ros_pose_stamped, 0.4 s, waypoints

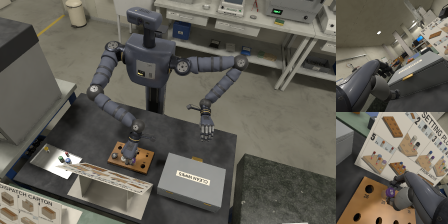R 603 85 864, 1 1 -100, 98 -19 1, 20, tips 15 29 124, 25 65 125, 7 63 125, -10 43 56, -22 41 51. L 397 439 957, 70 15 -70, -68 -15 -72, 50, tips 15 -15 124, 21 -79 126, 4 -79 125, -12 -80 122, -27 -82 110. Base. Camera 1116 363 2005, -62 -12 -77, -27 96 6
right_pose: {position: {x: 0.6032, y: 0.0850, z: 0.8644}, orientation: {x: -0.771, y: -0.636, z: -0.008, w: 0.002}}
right_gripper: {position: 0.0198}
right_thumb: {thumb_x: 0.0146, thumb_y: 0.0291, thumb_z: 0.1240}
right_index: {index_x: 0.0247, index_y: 0.0647, index_z: 0.1252}
right_middle: {middle_x: 0.0068, middle_y: 0.0632, middle_z: 0.1251}
right_ring: {ring_x: -0.0103, ring_y: 0.0428, ring_z: 0.0559}
right_little: {little_x: -0.0218, little_y: 0.0414, little_z: 0.0507}
left_pose: {position: {x: 0.3966, y: 0.4394, z: 0.9575}, orientation: {x: -0.716, y: 0.579, z: -0.247, w: 0.303}}
left_gripper: {position: 0.0496}
left_thumb: {thumb_x: 0.0146, thumb_y: -0.0145, thumb_z: 0.1243}
left_index: {index_x: 0.0211, index_y: -0.0793, index_z: 0.1257}
left_middle: {middle_x: 0.0043, middle_y: -0.0789, middle_z: 0.1253}
left_ring: {ring_x: -0.0124, ring_y: -0.0800, ring_z: 0.1218}
left_little: {little_x: -0.0274, little_y: -0.0821, little_z: 0.1096}
base: {forward: 0.0000, left: 0.0000, turn_left: 0.000}

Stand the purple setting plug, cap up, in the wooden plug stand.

right_pose: {position: {x: 0.6025, y: 0.0857, z: 0.8540}, orientation: {x: -0.771, y: -0.636, z: -0.007, w: 0.002}}
right_gripper: {position: 0.0048}
right_thumb: {thumb_x: 0.0188, thumb_y: 0.0591, thumb_z: 0.1121}
right_index: {index_x: 0.0213, index_y: 0.0476, index_z: 0.1190}
right_middle: {middle_x: 0.0062, middle_y: 0.0508, middle_z: 0.1199}
right_ring: {ring_x: -0.0100, ring_y: 0.0422, ring_z: 0.0562}
right_little: {little_x: -0.0214, little_y: 0.0414, little_z: 0.0506}
left_pose: {position: {x: 0.3972, y: 0.4396, z: 0.9572}, orientation: {x: -0.716, y: 0.579, z: -0.247, w: 0.303}}
left_gripper: {position: 0.0495}
left_thumb: {thumb_x: 0.0148, thumb_y: -0.0151, thumb_z: 0.1243}
left_index: {index_x: 0.0211, index_y: -0.0794, index_z: 0.1257}
left_middle: {middle_x: 0.0043, middle_y: -0.0790, middle_z: 0.1253}
left_ring: {ring_x: -0.0124, ring_y: -0.0802, ring_z: 0.1218}
left_little: {little_x: -0.0273, little_y: -0.0821, little_z: 0.1096}
